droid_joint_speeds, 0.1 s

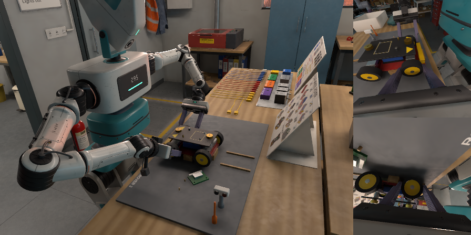R joints 76 63 -104 133 -85 26 -35, 303 -29 50, 1 80 -60, -100 2 0, 71. L joints 87 83 -115 128 130 -39 101, 304 144 50, 0 -80 -60, -100 1 0, 70. Torso joints 367. Base. Camera 733 -789 658, -41 79 -46, 90 43 -5

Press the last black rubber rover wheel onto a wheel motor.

[0.00, 0.00, 0.00, 0.00, 0.00, 0.00, 0.00, 0.53, 0.00, 0.00, 0.00, 0.00, 0.00, 0.00, 0.00, 0.53, 0.000, 0.000, 0.000, 0.00]
